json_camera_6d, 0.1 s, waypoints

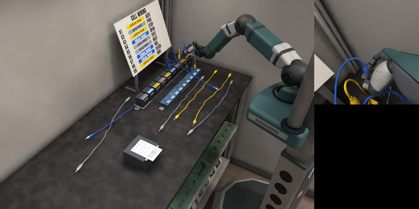R 167 -353 1898, -83 15 54, 36 -59 72, 1, tips 18 34 106, 19 57 107, 6 45 63. Base. Camera 1027, 0 -77 -63
{"arm": {"position": [0.167, -0.353, 1.898], "rotation": [-0.427, -0.793, -0.436, 0.359, -0.590, 0.723], "gripper": 0.001, "thumb": [0.018, 0.034, 0.106], "index": [0.019, 0.057, 0.107], "middle": [0.006, 0.045, 0.063]}, "base": [0.000, 0.000, 0.000]}

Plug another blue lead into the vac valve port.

{"arm": {"position": [0.164, -0.345, 1.911], "rotation": [-0.437, -0.788, -0.433, 0.365, -0.596, 0.716], "gripper": 0.000, "thumb": [0.020, 0.051, 0.097], "index": [0.023, 0.041, 0.096], "middle": [0.006, 0.045, 0.063]}, "base": [0.000, 0.000, 0.000]}
